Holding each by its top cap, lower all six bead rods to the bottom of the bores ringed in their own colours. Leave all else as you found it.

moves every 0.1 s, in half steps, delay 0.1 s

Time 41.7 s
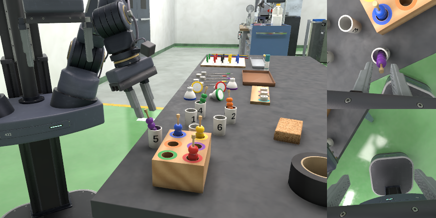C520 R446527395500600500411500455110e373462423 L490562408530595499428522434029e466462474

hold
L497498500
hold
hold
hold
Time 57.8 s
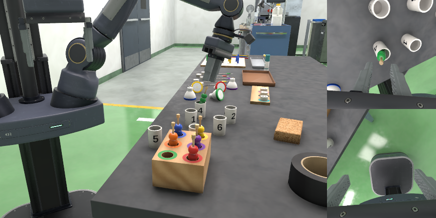C520 R446527395500600500411500455110e372462423 L536554463472595488438473427029e484471497

L493512500
L491520499
L490524498
L491522496
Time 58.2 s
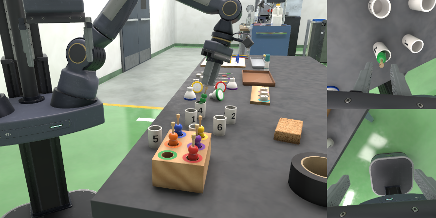C520 R446527395500600500411500455110e372462423 L535558462472595488438473427029e485472496

L492518497
L493512500
hold
hold
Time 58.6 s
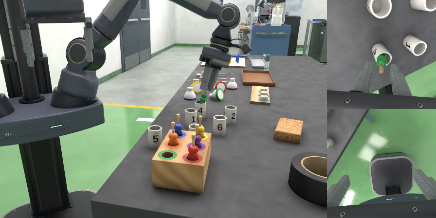C520 R446527395500600500411500455110e372462423 L534562462472595488438473427029e485472496

hold
L497498500500500500470
hold
hold
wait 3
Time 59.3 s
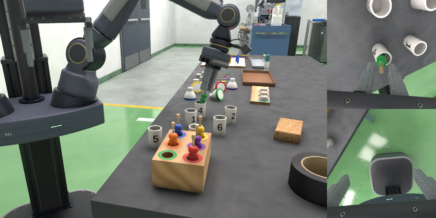C520 R446527395500600500411500455110e372462423 L534562462472595488438473427009e485472496

hold
hold
L494490498503500492500
L488478496508500479500
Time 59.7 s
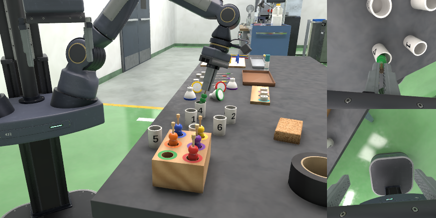C520 R446527395500600500411500455110e372462423 L534562462472595488438473427006e485472496

L482462495513500468500
L479450492515500464500
L481432489513500470500
L486412488508500481500
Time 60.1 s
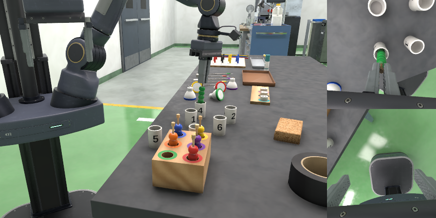C520 R446527395500600500411500455110e373462423 L530551460496600498434496425006e471462499

L487402476503502492500
L483404454501502498500
L477422428
L470446411500502500500
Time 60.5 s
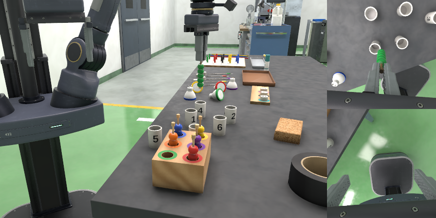C520 R446527395500600500411500455110e373462423 L528533451500600500433500426006e467460499

L466466398500504500500
L467482394
L466492391500502500500
L465498390
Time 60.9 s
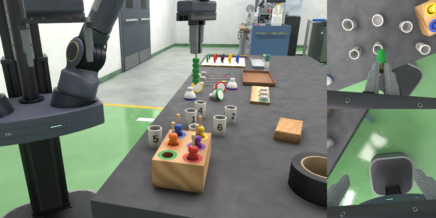C520 R446527395500600500411500455110e373462423 L521528429500600500432500427006e472463490

L465498393500502500500
L463498392
L463498389498504499500
L465498390
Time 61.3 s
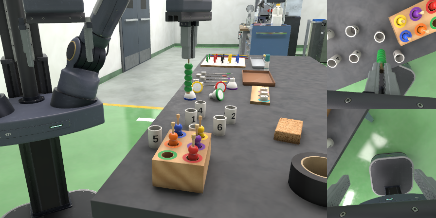C520 R446527395500600500411500455110e373462423 L515528409500600501431500428006e476467479

L465498393
L465498393500502500500
L467502394
L467506394498502499500
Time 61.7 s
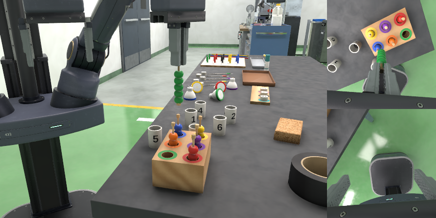C520 R446527395500600500411500455110e372462423 L508528386500600501430500429006e477475459

L471526409498504499500
L477558438
L487572469
L494564488497502500500
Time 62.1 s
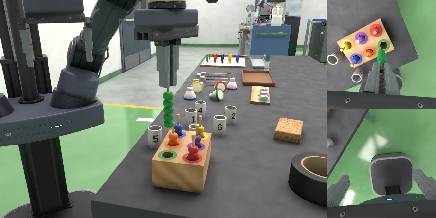C520 R446527395500600500411500455110e372462423 L503538368500600501428500430006e474487441

L498540499
hold
hold
hold
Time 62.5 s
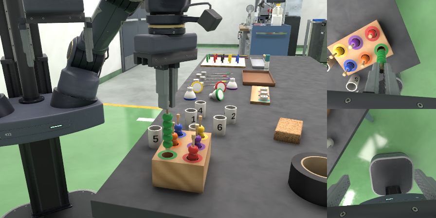C520 R446527395500600500411500455110e372462423 L503544368500600499428499431006e476487442

L496508502e508508499
L496518502
L498524503502500501500
L499524502
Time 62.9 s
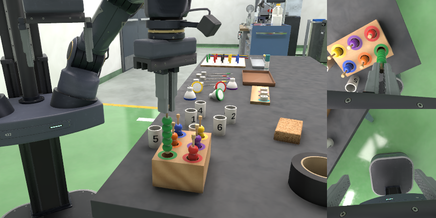C520 R446527395500600500411500455110e372462423 L503547368499600500428499431006e477488442

L497534500
L497540500
L499542502
L499536502
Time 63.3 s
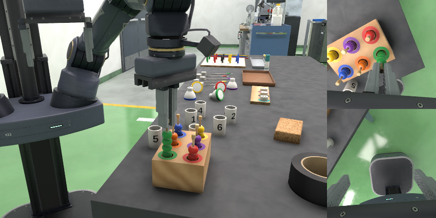C520 R446527395500600500411500455110e372462423 L503554368499600500428500431006e478489442

L496528502
L496518502
L497508500
hold
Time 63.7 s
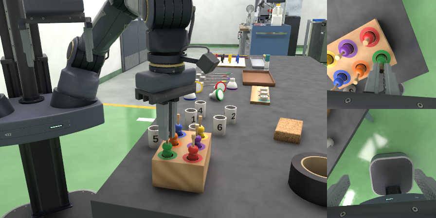C520 R446527395500600500411500455110e372462423 L503559368499600500428500431006e479490442

hold
L499502502500500500523
hold
hold
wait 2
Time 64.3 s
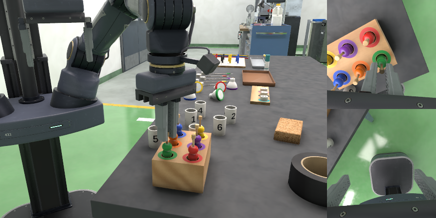C520 R446528395500600500411500455110e373462423 L503560368499600500428500431028e479491442

L497496500
L496484502
L495464504
L492438511
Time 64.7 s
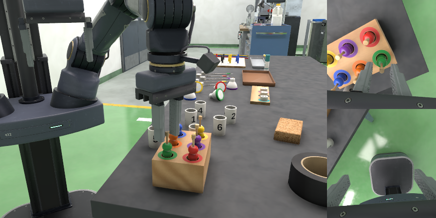C520 R446527395500600500411500455110e372462423 L503557368499600500428500431029e479490442

L484420523
L474414541
L467420555
L464436558
